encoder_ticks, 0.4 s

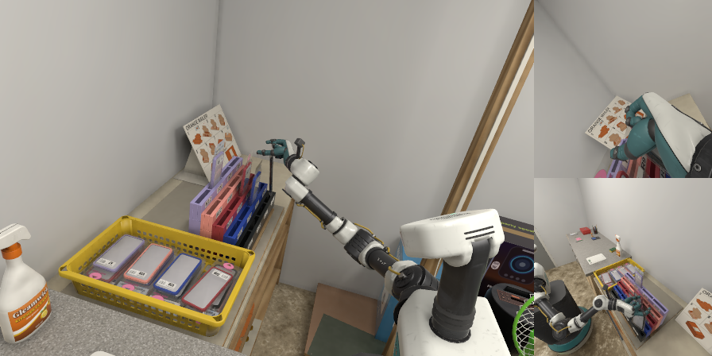R joints 43 62 84 -1 -46 124, 587 -689 1150, 98 -15 -14, -12 -97 21, 47, tips 9 5 125, 21 42 63, 3 90 126, -10 38 59, -21 38 54. Torso joints 197. Base. Camera 330 539 1650, 16 -88 -45, -96 -25 13
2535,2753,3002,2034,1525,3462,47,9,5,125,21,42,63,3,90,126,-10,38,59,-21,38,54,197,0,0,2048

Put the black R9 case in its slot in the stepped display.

2592,2702,2957,1950,1481,3521,31,9,8,126,21,43,63,4,83,126,-10,38,59,-21,37,54,197,0,0,2048
